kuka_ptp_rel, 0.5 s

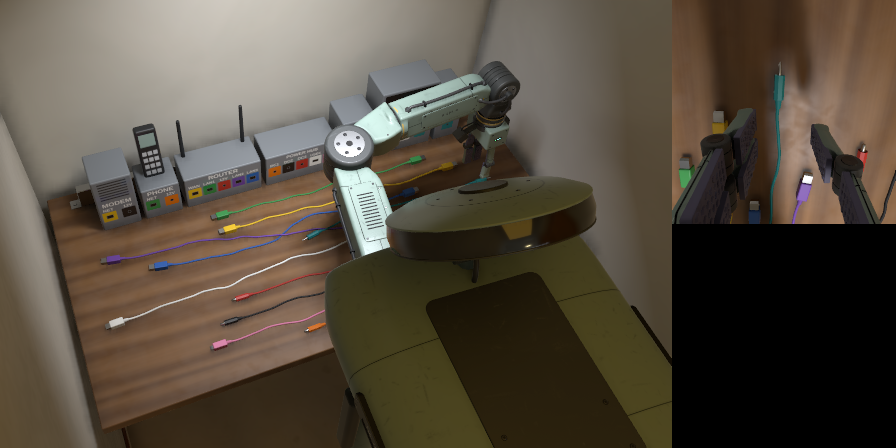R joints -4 99 85 88 -99 -92 0, 652 -375 885, 0 -5 -100, -99 -10 1, 44. Torso joints 618. Base. Camera -288 392 2123, 56 -25 -79, -34 -94 6

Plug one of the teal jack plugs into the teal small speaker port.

PTP_REL {A1 3.45, A2 -1.40, A3 1.58, A4 -4.46, A5 1.65, A6 -0.15, A7 4.32}
